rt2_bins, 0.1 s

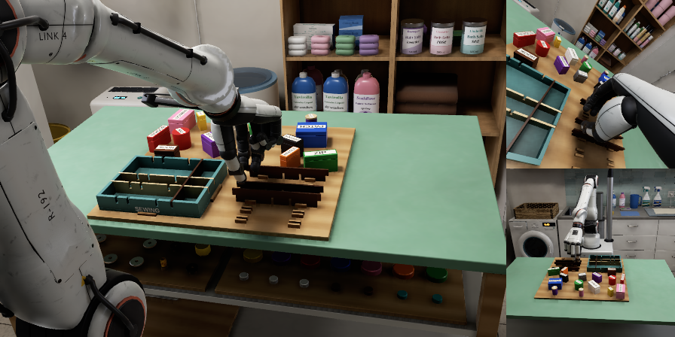R 542 -60 67, 9 -2 -100, 98 -15 9, 22, tips 21 45 176, 34 88 178, 9 88 178, -14 57 94, -30 55 85. Base. Camera -332 -343 559, 84 26 -47, 25 -97 -8

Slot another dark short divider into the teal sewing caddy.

0 128 125 128 128 127 136 214 128 128 128 128 128 128 128 128 128 128 128 128 128 128 128 128 128 128
